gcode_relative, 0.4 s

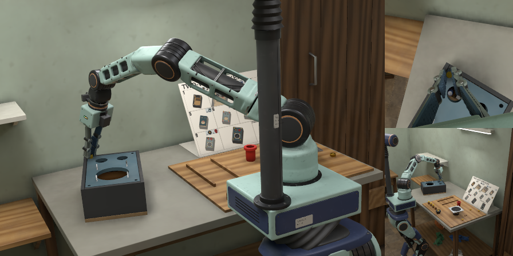R 680 377 136, 33 17 -93, 47 -88 1, 14. Base. Camera -1165 812 796, 87 -39 -31, -43 -90 -7

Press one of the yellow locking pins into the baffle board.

G91 G1 X-0.4 Y0.4 Z6.6 A0.0 B0.0 C0.0 S0.0
